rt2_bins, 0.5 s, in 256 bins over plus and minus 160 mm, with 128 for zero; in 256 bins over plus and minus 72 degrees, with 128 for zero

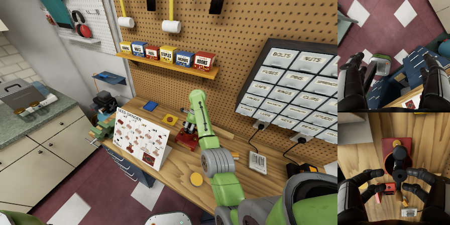R 569 -199 195, 0 0 -100, 79 -61 0, 41, tips 18 -26 130, 18 31 132, -18 25 131, -18 -25 130. L 181 669 256, 0 0 -100, 99 15 0, 126, tips 18 74 147, 18 -74 147, -18 -74 147, -18 74 147. Base. Head -6 44. Camera 118 -4 800, 71 -7 -70, -10 -99 0

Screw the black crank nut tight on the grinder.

0 140 106 128 128 128 128 195 128 128 128 128 124 126 128 128 128 128 128 128 127 128 128 128 128 128 0 128 128 128 128 128 128 128 128 128 128 128 128 128 128 128 128 128
